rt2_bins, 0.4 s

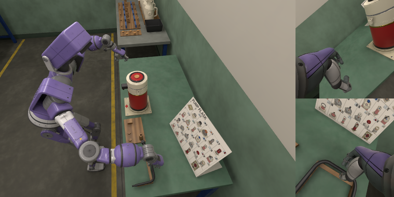R 535 -429 58, -34 -2 -94, 94 7 -34, 25, tips 15 27 125, 24 67 125, 6 67 126, -10 40 66. L 401 430 234, 1 0 -100, -98 18 -1, 28, tips 17 -17 106, 16 -76 108, 6 -44 74, -10 -40 66. Base. Camera 448 -817 1122, 10 66 -75, 99 -14 0

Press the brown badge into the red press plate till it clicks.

0 129 127 122 128 128 128 187 128 128 128 128 128 128 128 128 128 128 128 128 128 128 127 128 129 128 181 128 128 128 128 128 128 128 128 128 128 128 128 128 128 128
